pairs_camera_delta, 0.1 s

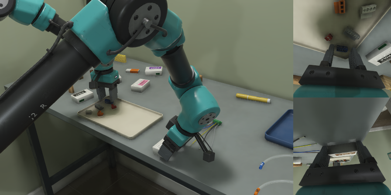R 78 146 1006, -32 64 70, -63 41 -66, 74. L -148 -6 1303, 8 88 47, -89 -15 44, 43. Camera 1405, -8 -88 -46

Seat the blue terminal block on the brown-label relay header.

R: position x=+0 y=+2 z=+1 rotation rx=-0.5 ry=+0.2 rz=-0.1 grip=-10 | L: position x=+1 y=+7 z=+4
